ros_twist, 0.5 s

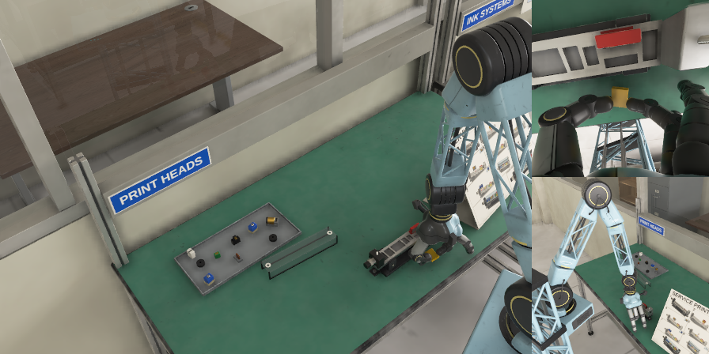R 362 -225 20, -2 -3 -100, -50 -86 3, 19, tips 0 -23 157, 30 101 173, 0 19 160, -30 102 173. Base. Camera 107 789 1279, 47 -56 -68, -81 -57 -8

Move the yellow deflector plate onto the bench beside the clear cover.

twist: {linear: {x: 0.000, y: -0.001, z: 0.027}, angular: {x: 0.00, y: 0.00, z: 0.00}}
gripper: {position: 0.004}
thumb: {thumb_x: 0.000, thumb_y: 0.000, thumb_z: 0.000}
index: {index_x: 0.000, index_y: 0.010, index_z: -0.007}
middle: {middle_x: 0.000, middle_y: 0.002, middle_z: 0.001}
ring: {ring_x: 0.000, ring_y: 0.009, ring_z: -0.006}
cmd_vel: {linear: {x: 0.000, y: 0.000}, angular: {z: 0.000}}
